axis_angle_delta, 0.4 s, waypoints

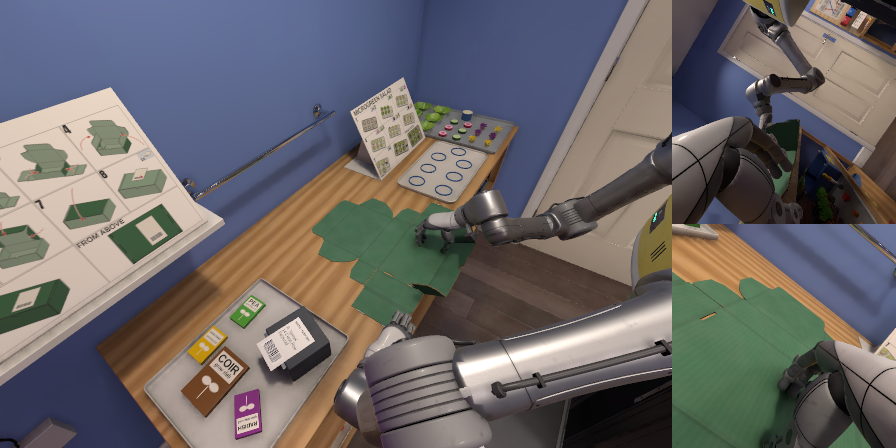R 522 -46 19, 0 1 -100, 100 3 0, 54, tips 13 16 134, 25 86 135, 7 86 135, -12 87 132. L 475 270 5, 27 -64 -72, 21 77 -61, 37, tips 14 -24 134, 24 -77 135, 6 -78 135, -11 -78 131. Base. Camera 346 639 762, 46 -55 -69, -80 -60 -5

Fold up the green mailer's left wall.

right position: 0.0 0.0 -0.5; rotation: 0.35 -0.91 -0.24 0.2; gripper: 5.2; thumb: 0.0 0.2 -0.1; index: 0.0 0.0 0.1; middle: 0.1 0.1 0.1; ring: 0.0 0.0 0.0
left position: 0.1 -2.3 0.0; rotation: 0.32 0.86 -0.39 0.1; thumb: 0.0 0.0 0.0; middle: 0.0 0.0 0.1
base: 0.0 0.0 0.0
